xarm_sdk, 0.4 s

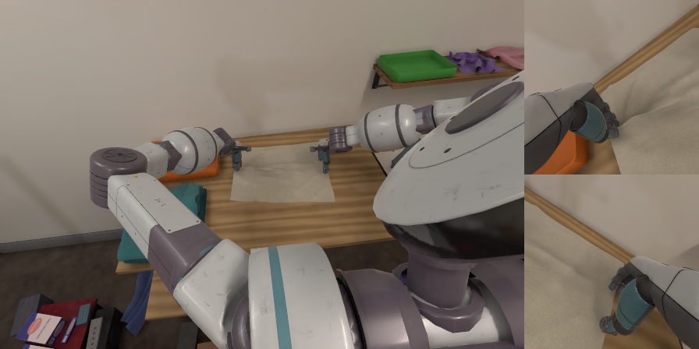R 849 -87 813, 0 -1 -100, 100 -8 0, 62, tips 21 16 153, 30 99 155, 6 99 154. L 885 306 823, -2 0 -100, -100 9 2, 0, tips 22 -48 155, 31 -65 156, 7 -59 153. Base. Camera -30 212 1660, 71 -1 -71, -8 -99 -6
right.set_servo_cartesian([849.1, -86.6, 813.1, 179.9, 0.5, 85.3])
right.set_gripper_position(446)
right.move_thumb(20.8, 16.2, 153.2)
right.move_index(29.9, 98.9, 154.5)
right.move_middle(5.7, 99.2, 154.4)
left.set_servo_cartesian([885.3, 305.7, 822.7, 179.0, -0.1, -95.3])
left.set_gripper_position(0)
left.move_thumb(22.1, -47.7, 154.6)
left.move_index(30.7, -64.9, 155.6)
left.move_middle(6.5, -58.6, 153.1)
base.move(0.0, 0.0, 0.0)

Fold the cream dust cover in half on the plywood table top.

right.set_servo_cartesian([849.2, -86.8, 809.6, 179.9, 0.4, 85.3])
right.set_gripper_position(445)
right.move_thumb(20.8, 16.1, 152.8)
right.move_index(29.9, 98.7, 154.5)
right.move_middle(5.7, 98.9, 154.2)
left.move_thumb(26.5, -90.0, 134.3)
left.move_index(27.8, -35.3, 141.7)
left.move_middle(6.7, -50.5, 148.4)
base.move(0.0, -0.1, 0.0)
